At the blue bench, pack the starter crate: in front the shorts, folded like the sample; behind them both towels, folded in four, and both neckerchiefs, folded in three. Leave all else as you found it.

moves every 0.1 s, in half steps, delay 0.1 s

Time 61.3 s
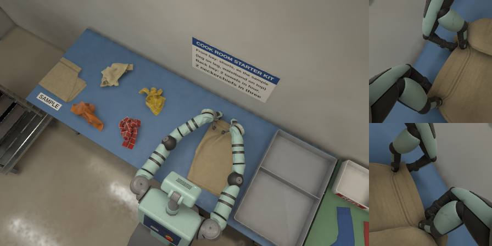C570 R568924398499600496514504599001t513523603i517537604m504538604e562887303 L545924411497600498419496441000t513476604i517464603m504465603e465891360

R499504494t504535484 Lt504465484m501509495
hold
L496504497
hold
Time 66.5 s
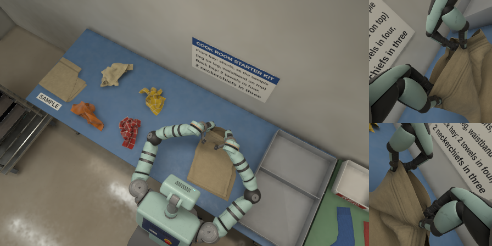C570 R551886364500600504514496599000t514525604i518538604m504538605e579871277 L527886377504600502419504441000t513475604i517463604m504467603e442880360

L498500500 B443496501
B446496501
B452497501
B462498501
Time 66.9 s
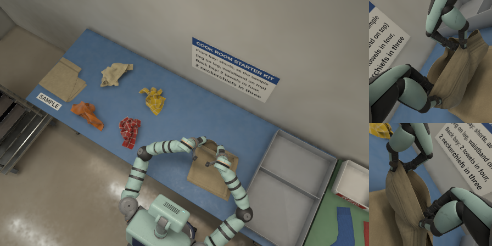C570 R539885341500600505513495599000t514525604i518538604m504537605e567872255 L515885354504600503420505441000t513475604i517463604m504467603e430880338

B476499501
B490499501
hold
hold
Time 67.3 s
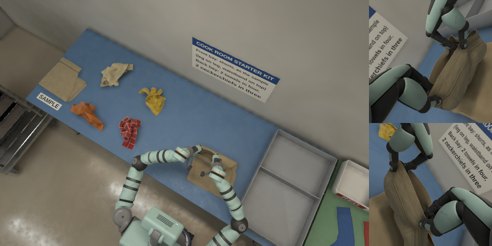C570 R533885331501600505513495599000t514525604i518538604m504538605e562872246 L509885344504600503420506440000t513475604i517463604m504467603e425880327

hold
hold
hold
hold
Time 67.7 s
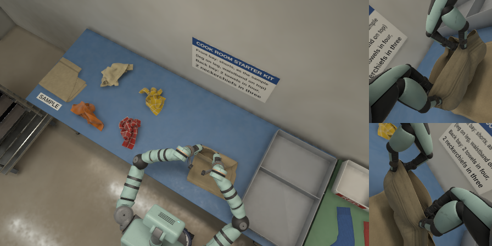C570 R534885332500600505513495599000t514525604i518538604m504538605e562872246 L510885345504600503420505440000t513475604i517463604m504467603e425880328

hold
hold
hold
L497494495
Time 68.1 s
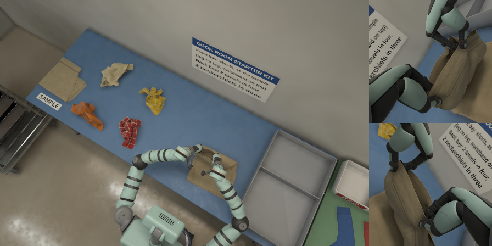C570 R534885332500600505513495599000t514525604i518538604m504538605e562872246 L510886345504600503420505440000t513475604i517463604m504467603e425880328

hold
hold
hold
R496500489 L495500491
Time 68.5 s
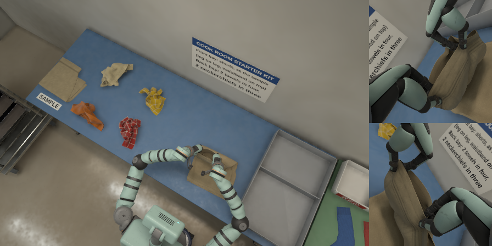C570 R534885332500600505513495599000t514525604i518538604m504538605e562872246 L509885345504600503420505440000t513475604i517463604m504467603e425880328

R491502480502500498500 L491502480502500500500
R486506472 L484506471504500499500
R483508465502500498500 L481508465
R482510463503500496500 L481510465502502498500
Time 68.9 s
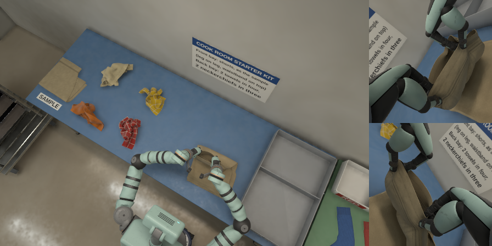C570 R532887327501600506513494599000t514525604i518538604m504538605e564872243 L507887340505600505420507440000t513475604i517463604m504467603e423881328

R481512465 L481512465
R483514465500498498500 L481514465502500500500
R483514465502498498500 L483514465504500501500
R483514465503500496500 L483514467
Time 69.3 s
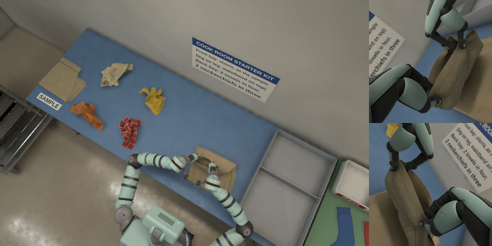C570 R528890320503600508512492599000t514525604i518538604m504538605e568873239 L504891333505600507420509441000t513475604i517463604m504467603e418882329

R483516467 L483514467502502498500
R483516467500500498500 L483516467
R485516467502498498500 L483518467502500500500
R485518467503498496500 L483518467504500501500
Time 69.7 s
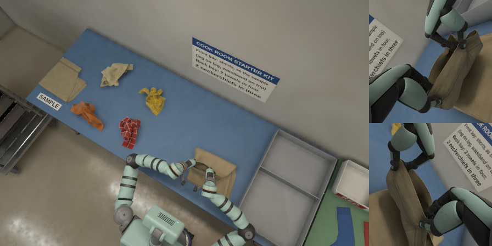C570 R525895313506599510512489599000t514525604i518538604m504538605e570874235 L500895326506599509419511442000t513475604i517463604m504467603e415884330

R485518469503500496500 L485518469504500499500
R485518469502500498500 L483518469504500499500e492520501
R485520469502500498500 L483520469504500499500
R485522469504500499500 L485522469503500496500
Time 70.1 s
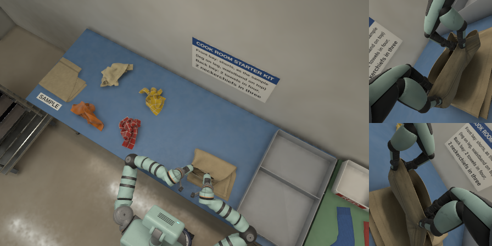C570 R522900306508599513512487598000t514525604i518538604m504538605e572875232 L497900319507599513420514442000t513475604i517463604m504467602e412885330

R485524469504500499500 L484524471503500496500
R484524471503500496500 L484524471504502499500
R486524474503500496500 L484524471504502499500
R486524474504500499500 L486524474502500498500
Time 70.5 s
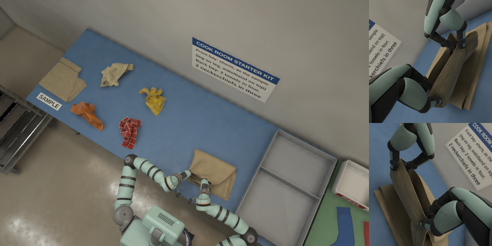C570 R518906300510598516512483598000t514525604i518538604m504538605e574878230 L494906312510598517420518443000t513475604i517463604m504467602e410889330

R488526474504500499500 L488526476502500498500
R488528476503498496500 L488528476504500499500
R487528478503498496500 L488528476505500497500
R489530478505500497500 L489530478505500497500
